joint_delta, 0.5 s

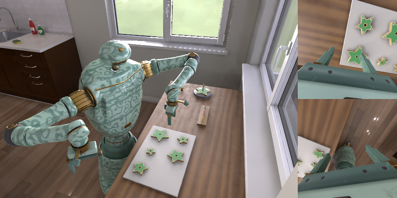R joints 144 89 -119 128 143 -125 114, 364 -396 221, 0 -1 -100, -50 -86 1, 110. L joints 120 50 -119 137 111 -85 130, 365 195 116, 1 1 -100, 34 -94 0, 78. Torso joints 245. Base. Camera 955 -594 943, -58 58 -56, 72 69 -4

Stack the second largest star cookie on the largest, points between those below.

R500500500500500500500500 L400297496501371547697500
